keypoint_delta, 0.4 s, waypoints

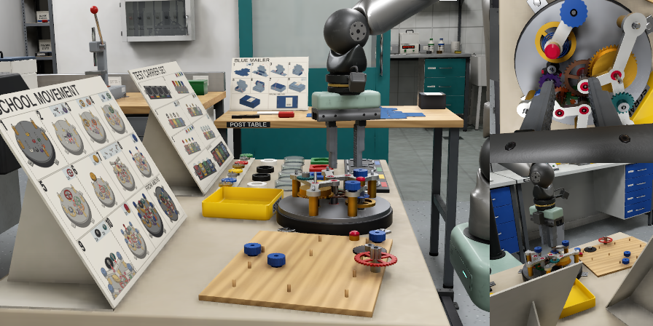R 172 226 1163, 0 100 0, -99 0 -15, 34. Base. Camera 337, 0 19 98, 100 2 0

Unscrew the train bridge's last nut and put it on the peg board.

R531501526500500491499500510 B500500500
